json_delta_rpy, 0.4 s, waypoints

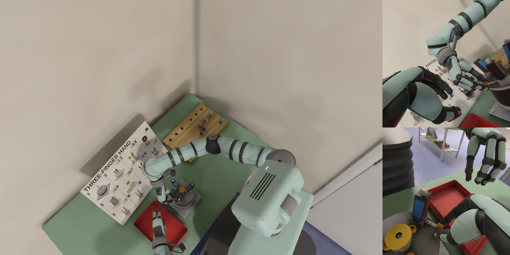R 410 22 908, -37 -31 -88, -31 93 -20, 1, tips 13 29 105, 14 48 106, 6 38 54. L 390 123 957, 34 -47 -82, -71 44 -55, 24, tips 13 -21 104, 18 -58 105, 4 -58 105. Base. Camera 131 259 2086, 30 -44 -85, -84 -54 -1

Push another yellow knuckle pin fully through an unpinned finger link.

{"right": {"position": {"x": -0.3, "y": -0.3, "z": -0.4}, "rotation": {"roll": 0.0, "pitch": 0.1, "yaw": 0.0}, "grip": 0.00, "thumb": {"thumb_x": 1.3, "thumb_y": 8.8, "thumb_z": -2.7}, "index": {"index_x": 1.5, "index_y": -9.3, "index_z": -3.1}, "middle": {"middle_x": 0.0, "middle_y": 0.0, "middle_z": -0.1}}, "left": {"position": {"x": 0.2, "y": 0.1, "z": -0.1}, "rotation": {"roll": -0.1, "pitch": 0.6, "yaw": -0.3}, "thumb": {"thumb_x": 0.4, "thumb_y": -0.5, "thumb_z": -0.2}, "index": {"index_x": -0.1, "index_y": -0.1, "index_z": 0.1}, "middle": {"middle_x": 0.0, "middle_y": -0.1, "middle_z": 0.1}}}
